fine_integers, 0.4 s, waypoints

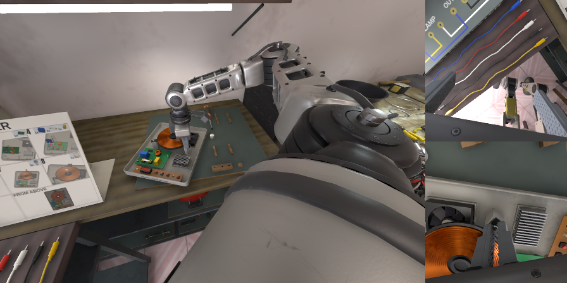R 419 -311 874, 0 0 -100, -74 67 0, 7. L 403 296 1080, 0 0 -100, 0 -100 0, 110. Base. Head -52 45. Camera 90 -63 1286, 44 -56 -71, -79 -62 0
41876,-31098,87403,12673,-28733,-37,700,40337,29636,108033,31383,-2,-14,11000,0,0,0,-9078,7844

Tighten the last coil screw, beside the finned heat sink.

41860,-31727,87403,-1693,-31304,-18,1284,40305,29515,108085,31397,-2,-9,11000,-6,-14,-14,-9075,7845
